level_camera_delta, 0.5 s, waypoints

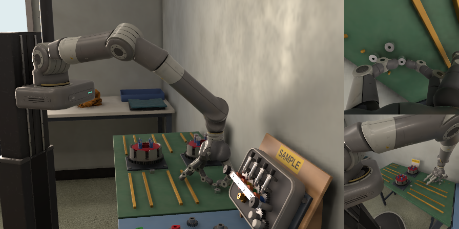R 155 581 1413, 1 100 0, -84 0 54, 16, tips 0 -20 158, 30 124 157, 0 19 160, -30 124 157. Base. Camera 594, 0 22 98, 100 1 0

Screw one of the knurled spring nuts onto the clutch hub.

R500500500500500500484t500502498i500492507m500495498r500492506
